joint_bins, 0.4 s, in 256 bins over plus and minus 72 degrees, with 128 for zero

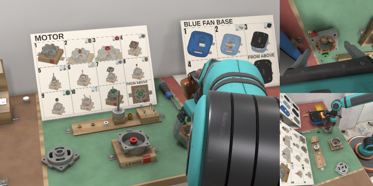R joints 40 -11 124 16 52 -46, 492 -292 55, 35 -1 -93, 4 100 1, 108. Camera -180 280 655, 76 -43 -49, -48 -88 2

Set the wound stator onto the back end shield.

128 129 129 129 126 127 251
